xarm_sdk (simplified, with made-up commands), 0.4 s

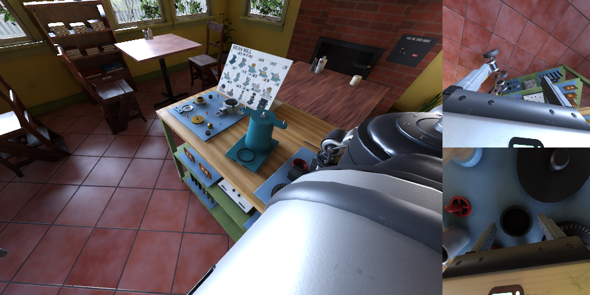R 86 -520 812, -16 -5 -99, -26 96 0, 86. L 359 240 1004, -1 0 -100, 87 -50 -1, 110. Base. Head -42 47. Camera 99 -53 1342, 51 -46 -73, -67 -74 0
right.set_servo_cartesian([86.1, -520.3, 812.0, -179.9, -9.7, -164.8])
right.set_gripper_position(665)
left.set_servo_cartesian([359.3, 240.1, 1004.0, -179.7, 0.1, 59.9])
left.set_gripper_position(850)
base.move(0.0, 0.0, 0.0)
head.move(-41.9, 47.0)

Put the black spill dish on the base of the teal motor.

right.set_servo_cartesian([85.5, -519.9, 810.1, -180.0, -9.9, -164.8])
right.set_gripper_position(440)
left.set_servo_cartesian([359.3, 240.1, 1003.9, -179.7, 0.1, 59.9])
